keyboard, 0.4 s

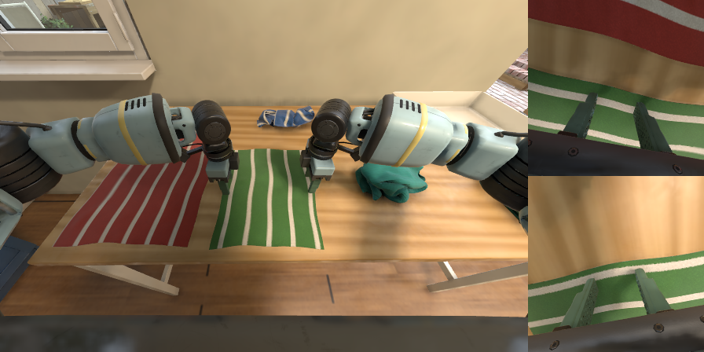R 141 418 329, -1 100 1, 0 1 -100, 50. L -111 419 323, 0 100 0, 1 0 100, 49. Base. Head 0 50. Camera 1249, 0 77 64, 100 0 0

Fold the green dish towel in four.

R> f6 L> d1 f6
